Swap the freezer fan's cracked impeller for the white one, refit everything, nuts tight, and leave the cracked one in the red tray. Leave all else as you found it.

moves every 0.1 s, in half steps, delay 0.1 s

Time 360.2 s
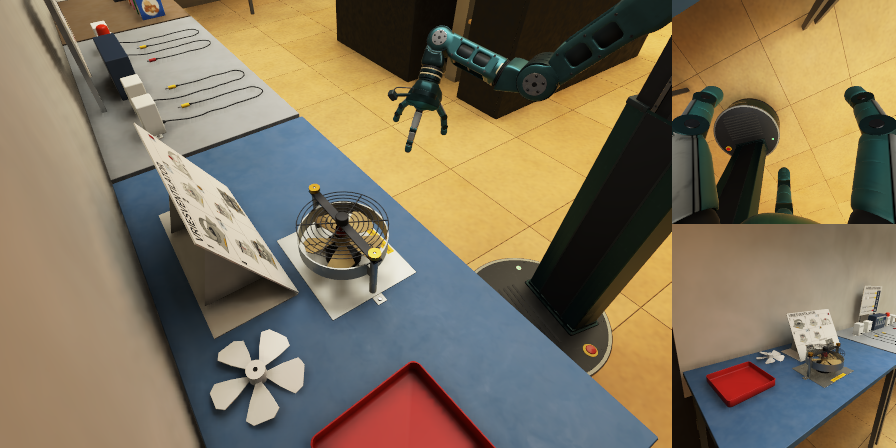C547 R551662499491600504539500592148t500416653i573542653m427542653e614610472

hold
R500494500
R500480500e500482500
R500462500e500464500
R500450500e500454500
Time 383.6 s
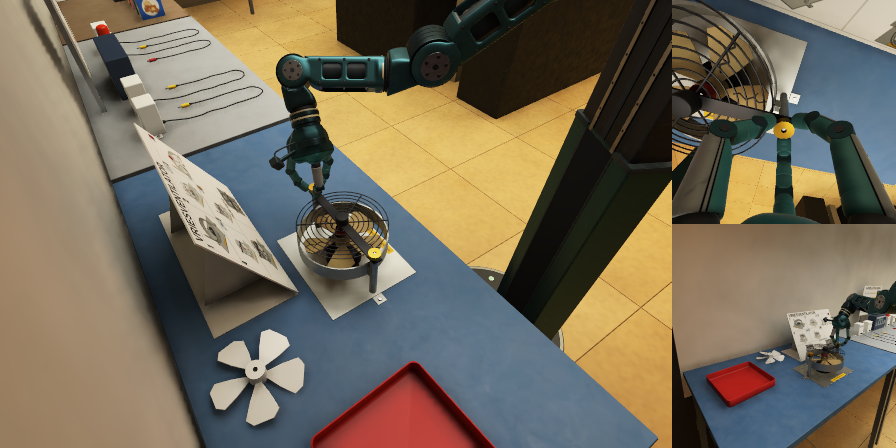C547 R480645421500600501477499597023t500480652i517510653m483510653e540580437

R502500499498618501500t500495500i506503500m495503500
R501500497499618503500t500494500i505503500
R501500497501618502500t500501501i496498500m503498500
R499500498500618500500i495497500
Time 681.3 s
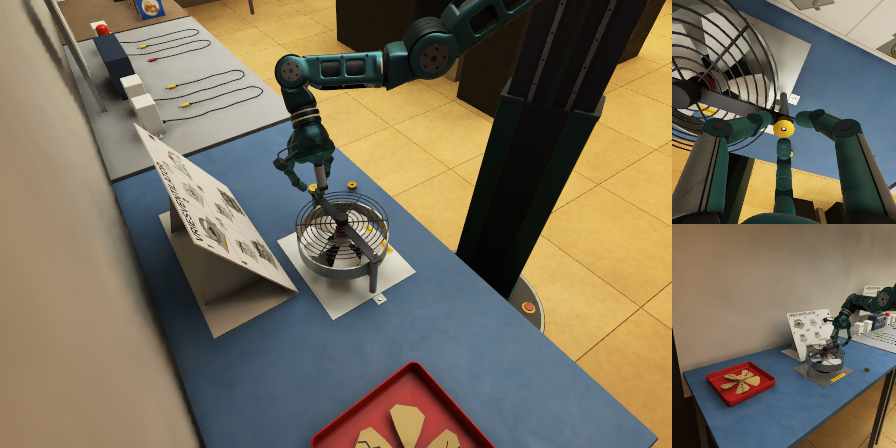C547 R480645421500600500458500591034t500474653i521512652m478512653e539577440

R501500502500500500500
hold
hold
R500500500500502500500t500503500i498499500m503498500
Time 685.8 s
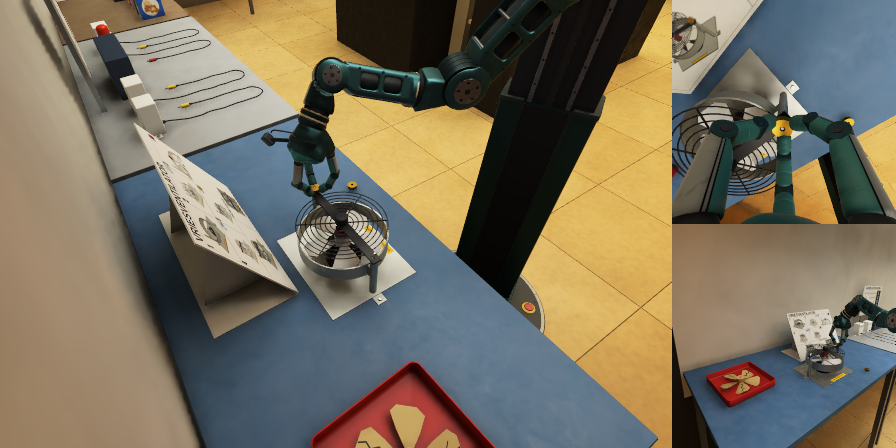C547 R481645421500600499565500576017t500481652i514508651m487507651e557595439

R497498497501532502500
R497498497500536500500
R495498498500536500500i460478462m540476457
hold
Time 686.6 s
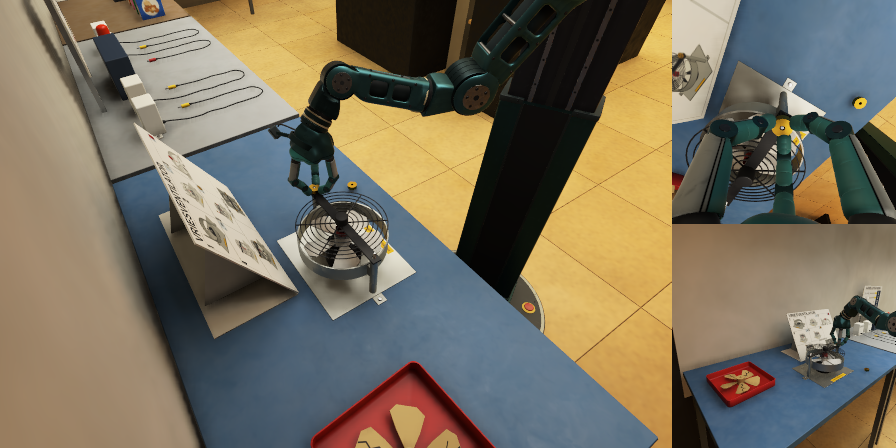C547 R481645421500600499584501555016t500481652i514508651m488507651e561597438

Rm539475458
Rm539475458
Ri461476462m539475458
R499500498500500500500i461476462m539475458
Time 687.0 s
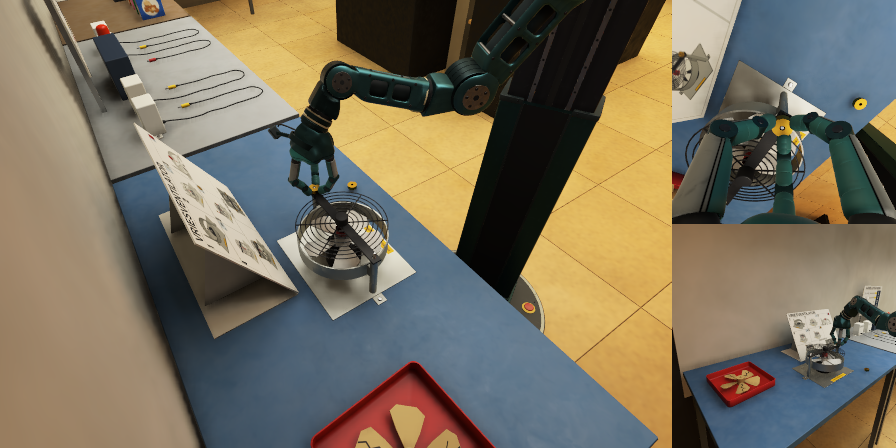C547 R481645421500600499583501555016t500481652i514508651m488507651e561597438

Ri461476462m539475458
Ri461476462m538475458
Ri461476462m538475458
Rt500535478i465478469m535477466
Rt500516493i483489490m517489489
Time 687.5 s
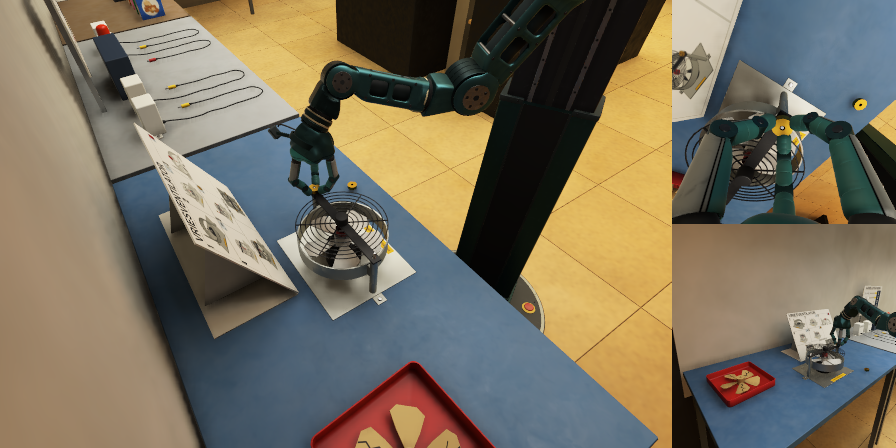C547 R481645421499600499583501556016t500481652i514508651m488507651e561597438

Rt500499500i499500500m500500501
Rt500499500i501500500m499500500
Rt500499500i501501500m499501500
Rt500499499i501501499m499501499
Rt500496499i502501499m497502499
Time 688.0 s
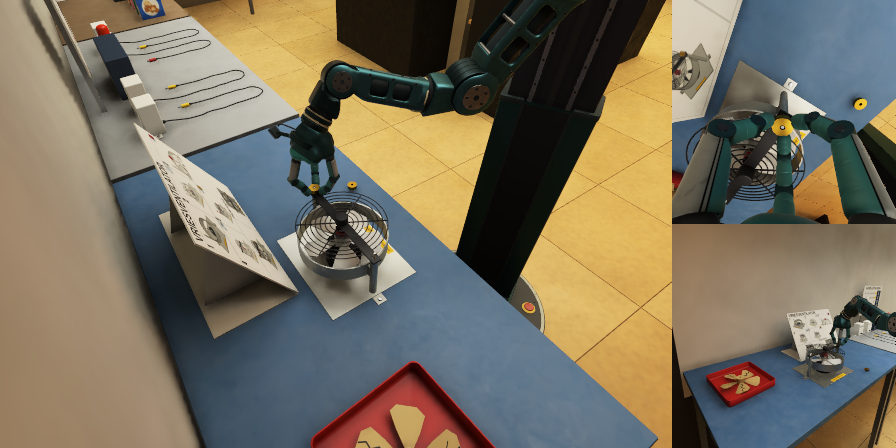C547 R481645421499600499583501556022t500478652i516509652m486508652e561597438

Ri502501499
Rt500498500i502501500
Rt500501500
R501500502i502501501m496502501
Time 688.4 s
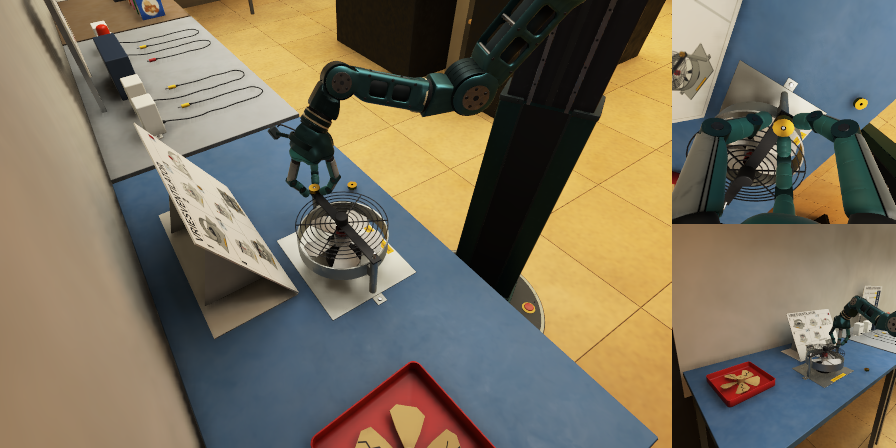C547 R481645421500600499583501555028t500475652i519511651m483510651e561597438

Rt500500501i502501501
Ri502501501m496502501
R500500500i502501501
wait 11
R500498500m499501500
R497486499502504499500t500497500i503502500m497502500
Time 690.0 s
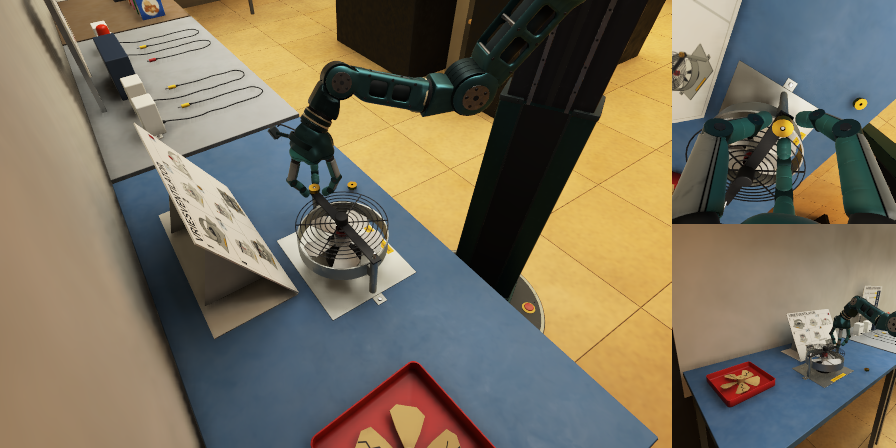C547 R481645421500600499583501555033t500475653i521512652m479512652e561597438

R496472500502506499500
R496460500502504499500
R501456502
R514462511502496505500
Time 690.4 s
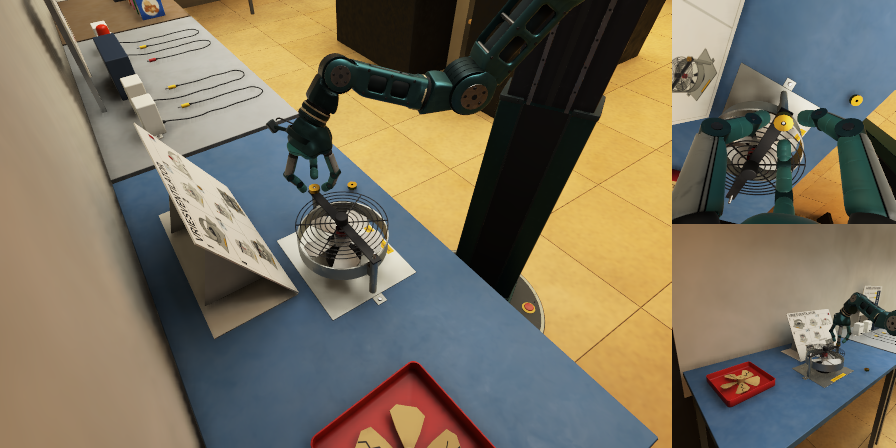C547 R480640421500600500585500553039t500472653i524514652m476514652e560596437

R528474527504492514500
R546500543508486523500
R558520555511484528500
R566532558510482531500
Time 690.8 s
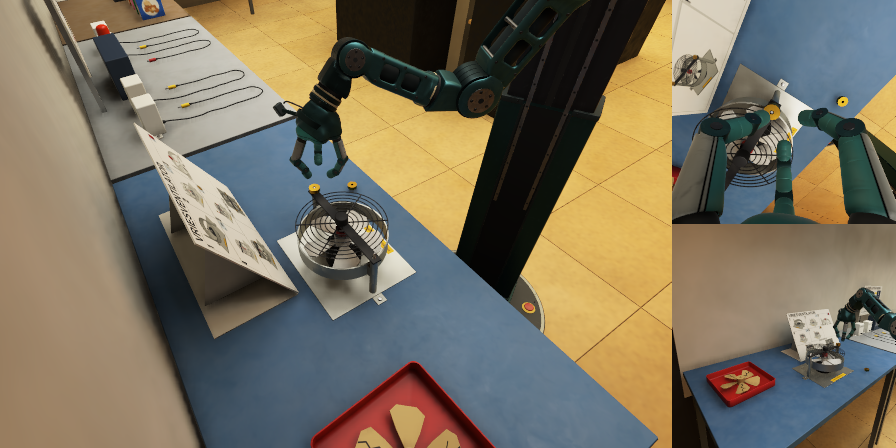C547 R485635426491600503581506558039t500472653i524514652m476514652e567600439

R565534561510482531500
R563534561510482531500
R560534560511482530500
R557534558511482530500
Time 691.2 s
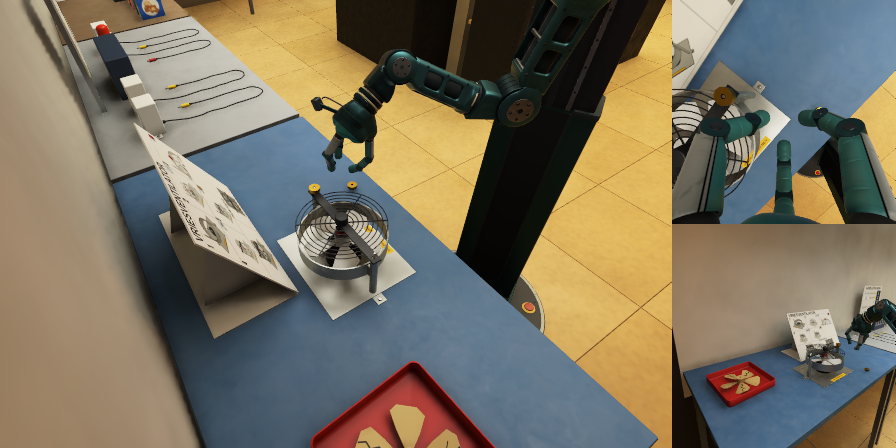C547 R498641438468595506570519568040t500472653i524514652m476514652e592609443

R555532554511482528500
R548528548509486525500
R541524541507488521500
R527526531506490517500
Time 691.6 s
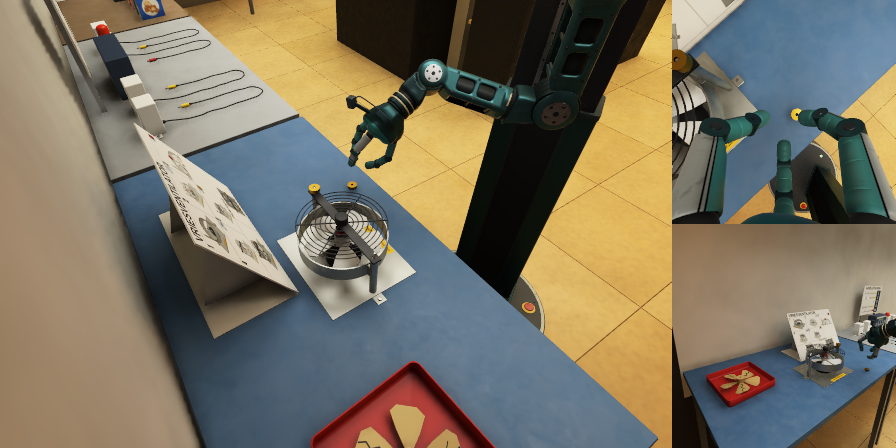C547 R508647450449586507557527578040t500472653i524514652m476514652e611610441

R515526524506492513500
R503526516
R494522507
hold
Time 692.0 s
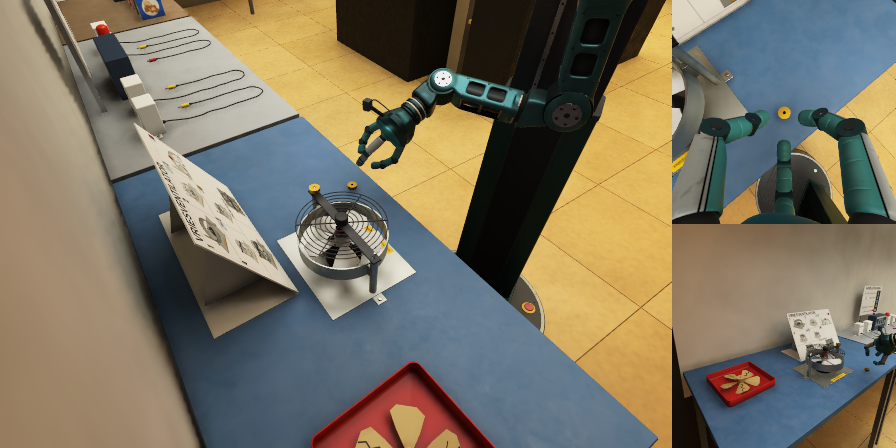C547 R512652455441580507550530581040t500472653i524514652m476514652e615609438

R497504499
hold
hold
R496504500499498494500
R492508501499496487500
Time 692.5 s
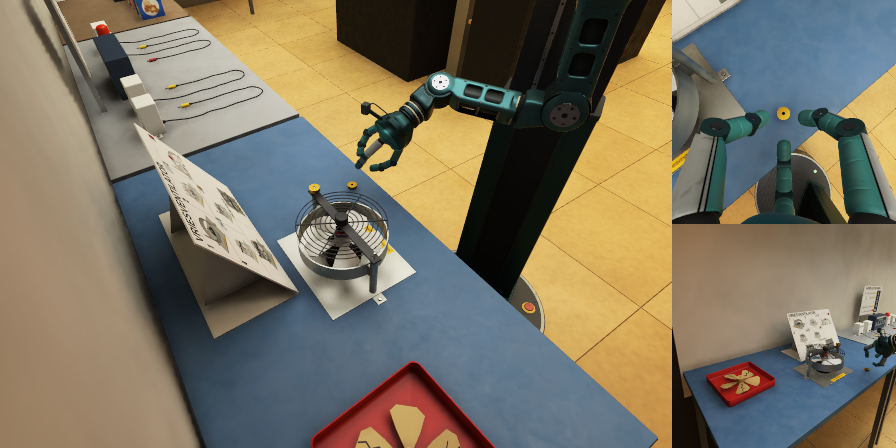C547 R511654455441580507550530581040t500472653i524514652m476514652e614609439

R486512502499496478500
R484516503498494472500
R481520502499492468500
R481522502497492464500
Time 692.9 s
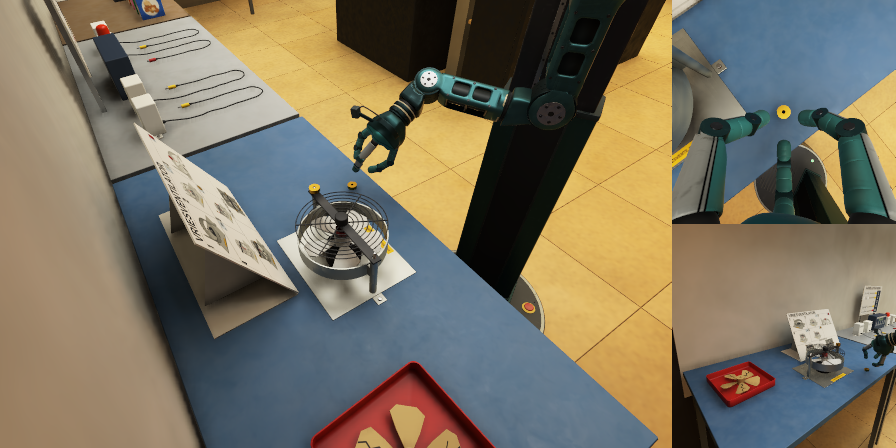C547 R509657455452588505551523583040t500472653i524514652m476514652e607610442

R478522501498492461500
R479522503499492463500
R479520503500492465500
R481520502499492468500
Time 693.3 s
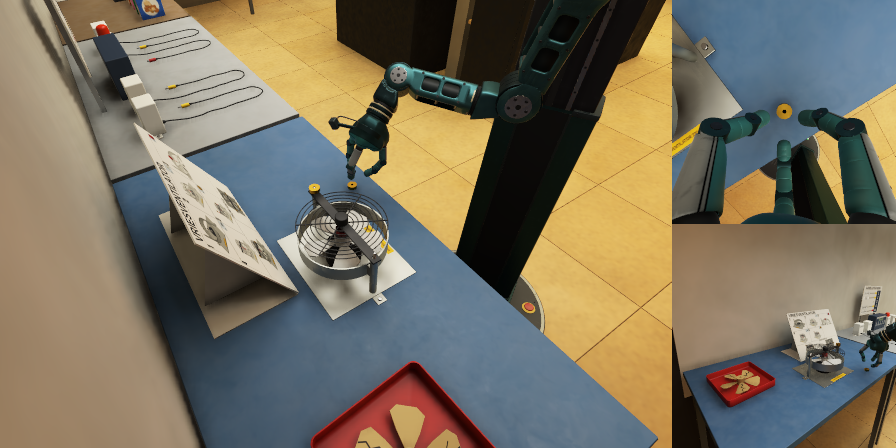C547 R505662456476597502550511586040t500472653i524514652m476514652e591608448

R483520501498494470500
R487526501497496475500t500502500i498499500m502499500
R492532501500496485500t500504499i496498499m504498499
R497538499499498494500t500502500i499499500m501499500
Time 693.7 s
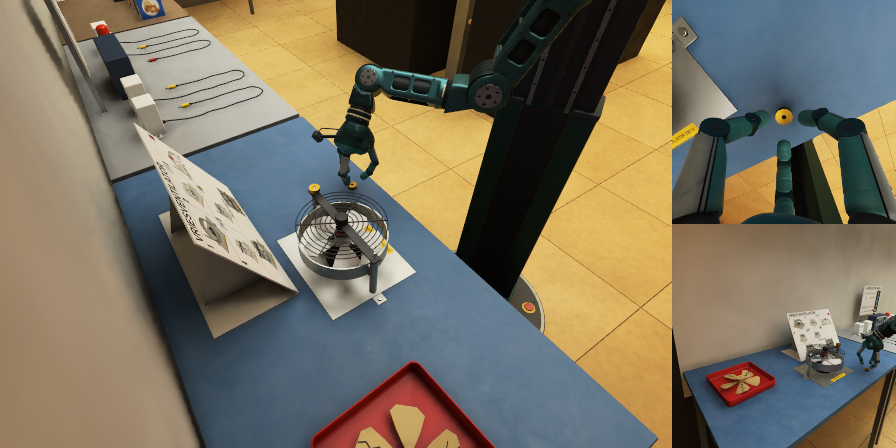C547 R503667456497600500548501588039t500472653i524514652m476514652e576604452

R499534498t500505500i496498500m503498500
R500526500500500500500m503498501
R500514500t500505500i496498500
Rt500505500i496498500m504498500
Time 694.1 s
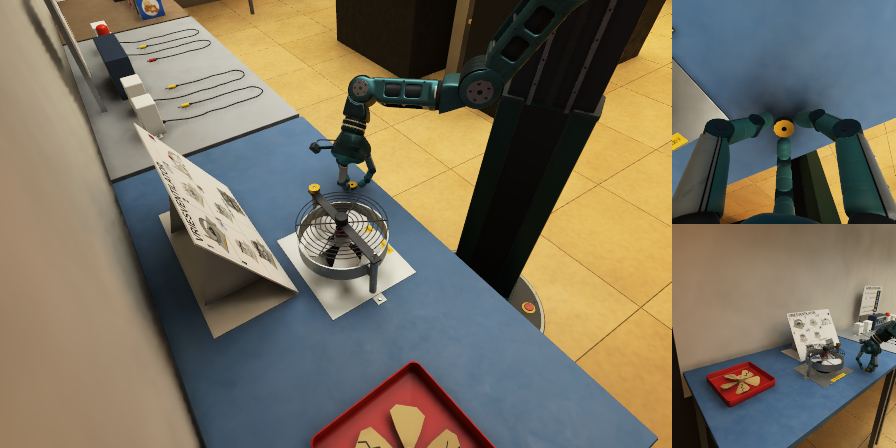C547 R502673456500600500547500588030t500477652i521512652m479512652e572602453

Rt500505500i496498500m505497500
Rt500505500i496498500
Rt500501500i496498500m501500500
Rt500503498i496498498m505497497
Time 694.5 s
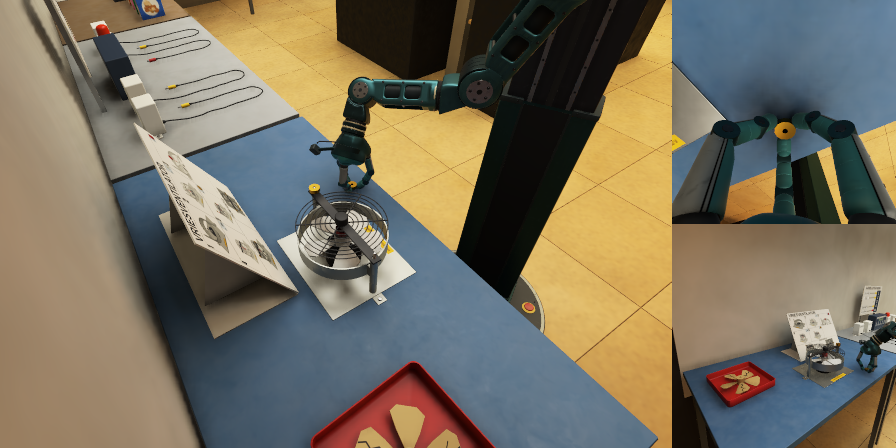C547 R502674456500600500547500588022t500482653i517510653m483510653e572602453

R500500500t500508496i490494495m511494494
R500492500500494500500t500512494i486492492m515491492
R499482498500486500500t500509496i489494494m512493494
R500466491500480500500
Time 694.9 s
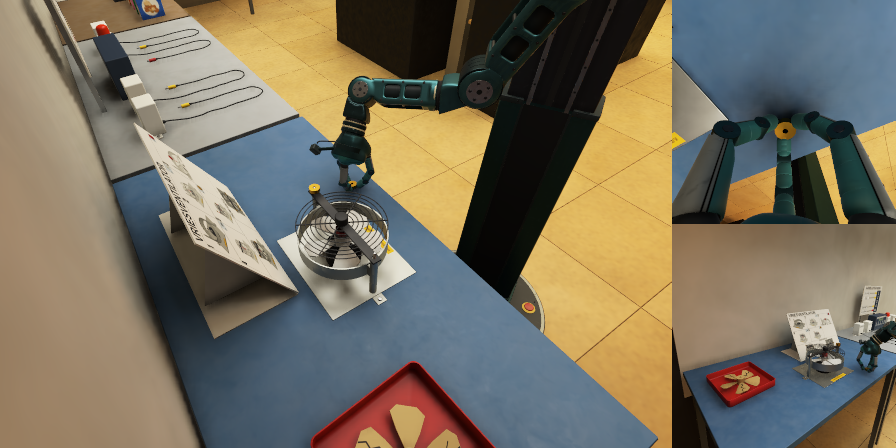C547 R502673456500600500544500590019t500483652i516509652m484509652e572602453

R502450479500474500500i489493494
R503430463500470500500t500509496
R505416449500468500500t500510495i487492492m513492493
R507408442500468500500t500511495i485491492m515492492
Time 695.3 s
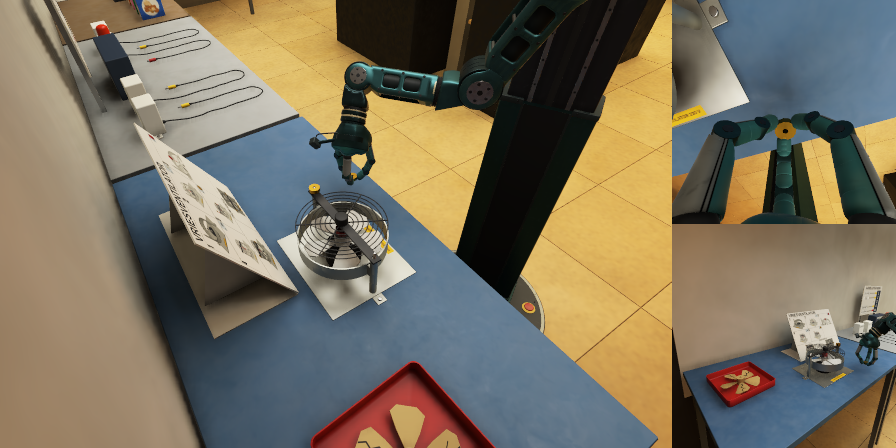C547 R503661451500600500527500596020t500483652i516509652m484509652e572602452

R508408439499468498500t500512494i484491491m516491491
R507412433499466498500
R506420427499466498500m515491492
R509442413499464498500
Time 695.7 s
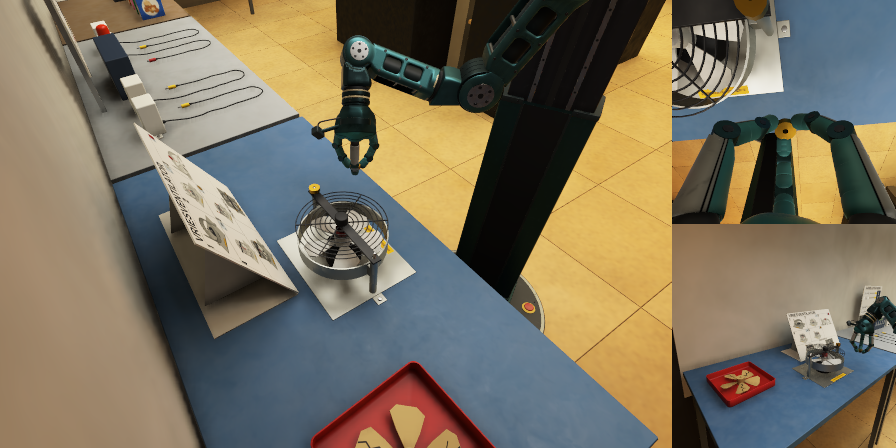C547 R504643438499600500503500600019t500484652i516509652m484509652e569601448

R511468398499464498500
R511488389499466498500
R511496388499468498500
R511498389500468500500
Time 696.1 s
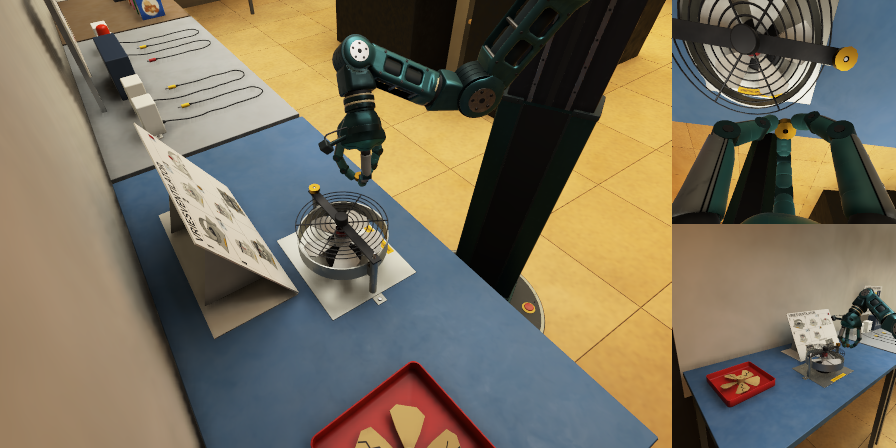C547 R507637417500600500479500598019t500484652i516509652m484509652e566600440

R511500389498466501500
R511500389498466501500
R511500389497468499500
R511500394499470498500
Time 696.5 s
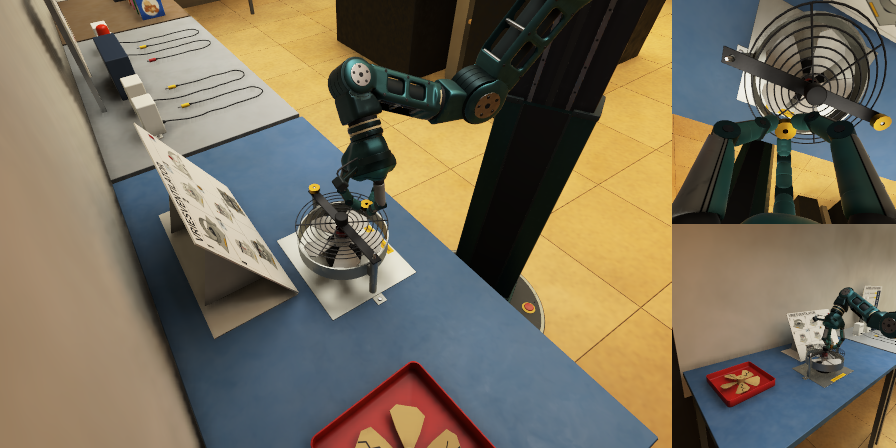C547 R509637394500600501456499590019t500484652i516509652m484509652e563597430

R511500403500470500500
R509502419498472501500
R509506437498476501500
R504510465498480501500
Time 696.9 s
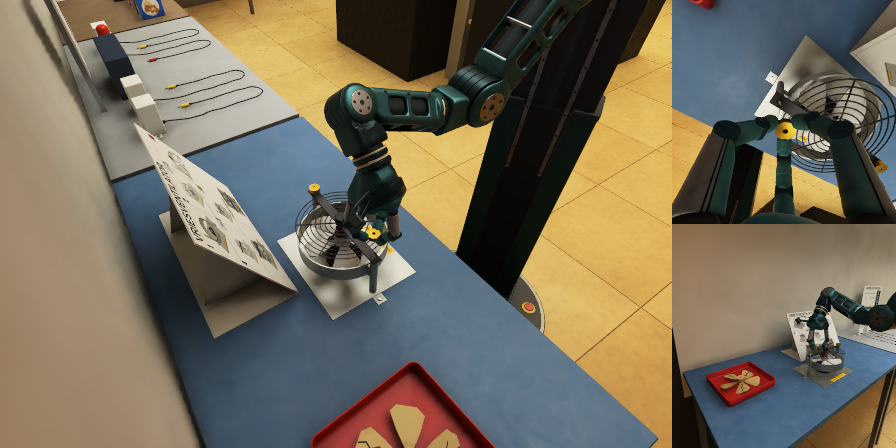C547 R511637375500600501438500579019t500484652i516509652m484509652e559592419

R501514487498484501500
R499516498499488498500
R500512500499492498500
R500506500500494500500
